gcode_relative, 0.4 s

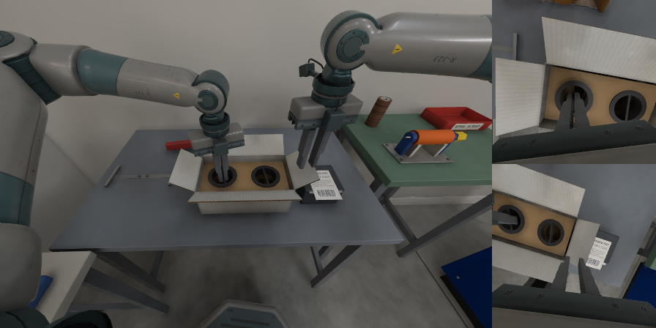R 481 -110 188, 0 0 -100, 30 -95 0, 22. L 490 120 95, 0 0 -100, 44 -90 0, 5. Base. Camera 137 9 503, 71 8 -70, 11 -99 0

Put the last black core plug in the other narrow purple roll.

T2 G91 G1 X-0.2 Y-0.8 Z-2.0 A0.0 B0.0 C0.0 S0.0
